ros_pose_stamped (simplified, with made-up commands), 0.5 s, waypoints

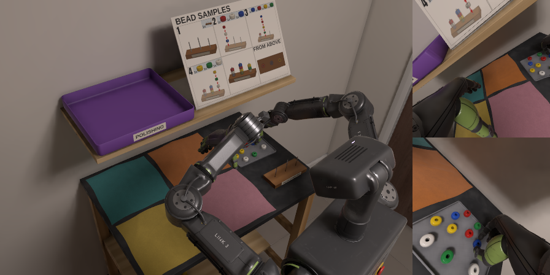R 608 -401 26, 0 0 -100, 100 -1 0, 8, tips 15 31 123, 16 63 124, 6 43 73, -10 40 65, -21 39 59. L 488 -62 234, 0 0 -100, -100 0 0, 96, tips 15 12 123, 21 -106 124, 4 -106 125, -13 -107 122, -28 -104 102. Base. Camera -127 656 1119, 53 -55 -65, -71 -70 2
right_pose: {position: {x: 0.6079, y: -0.4008, z: 0.0261}, orientation: {x: -0.709, y: -0.705, z: 0.000, w: 0.003}}
right_gripper: {position: 0.0077}
right_thumb: {thumb_x: 0.0153, thumb_y: 0.0306, thumb_z: 0.1231}
right_index: {index_x: 0.0155, index_y: 0.0632, index_z: 0.1242}
right_middle: {middle_x: 0.0064, middle_y: 0.0434, middle_z: 0.0735}
right_ring: {ring_x: -0.0097, ring_y: 0.0401, ring_z: 0.0651}
right_little: {little_x: -0.0213, little_y: 0.0392, little_z: 0.0588}
left_pose: {position: {x: 0.4882, y: -0.0620, z: 0.2336}, orientation: {x: -0.707, y: 0.707, z: 0.001, w: 0.000}}
left_gripper: {position: 0.0960}
left_thumb: {thumb_x: 0.0150, thumb_y: 0.0120, thumb_z: 0.1231}
left_index: {index_x: 0.0211, index_y: -0.1056, index_z: 0.1242}
left_middle: {middle_x: 0.0039, middle_y: -0.1062, middle_z: 0.1253}
left_ring: {ring_x: -0.0126, ring_y: -0.1069, ring_z: 0.1215}
left_little: {little_x: -0.0282, little_y: -0.1044, little_z: 0.1022}
base: {forward: 0.0000, left: 0.0000, turn_left: 0.000}

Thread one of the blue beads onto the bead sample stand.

right_pose: {position: {x: 0.6082, y: -0.4010, z: 0.0255}, orientation: {x: -0.709, y: -0.705, z: 0.000, w: 0.003}}
right_gripper: {position: 0.0177}
right_thumb: {thumb_x: 0.0147, thumb_y: 0.0240, thumb_z: 0.1241}
right_index: {index_x: 0.0152, index_y: 0.0687, index_z: 0.1252}
right_middle: {middle_x: 0.0062, middle_y: 0.0437, middle_z: 0.0742}
right_ring: {ring_x: -0.0098, ring_y: 0.0402, ring_z: 0.0656}
right_little: {little_x: -0.0215, little_y: 0.0392, little_z: 0.0591}
left_pose: {position: {x: 0.4881, y: -0.0621, z: 0.2336}, orientation: {x: -0.707, y: 0.707, z: 0.000, w: 0.000}}
